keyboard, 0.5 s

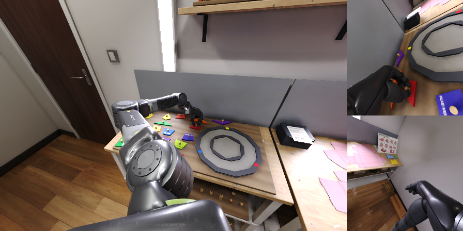R 365 30 -411, 0 100 0, 98 0 19, 96, tips 15 -12 123, 21 106 124, 4 106 125, -13 107 122, -28 104 102. L 115 541 635, 1 100 0, -97 1 -25, 5, tips 16 -38 125, 24 -56 126, 6 -59 126, -10 -40 66, -21 -39 60. Base. Head 79 36. Camera 582, -3 59 81, 100 5 0

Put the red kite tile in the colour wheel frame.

L> d3 r29 s4 q3 j1 x5 thumb 0 -3 -2 index -1 -2 0 middle 0 1 0 ring 0 -1 -2 little 0 0 -3
